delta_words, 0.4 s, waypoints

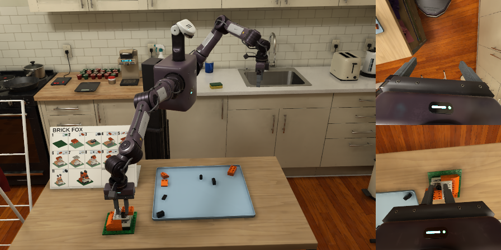R -274 887 1036, 0 100 0, -100 0 -3, 24. L 401 639 1837, 0 100 0, 30 0 95, 110. Base. Camera 993, -1 44 90, 100 2 0

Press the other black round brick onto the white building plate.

R right 40 up 28 away 45 tipaway 0 open 4 L away 1 tipaway 0 B499500500
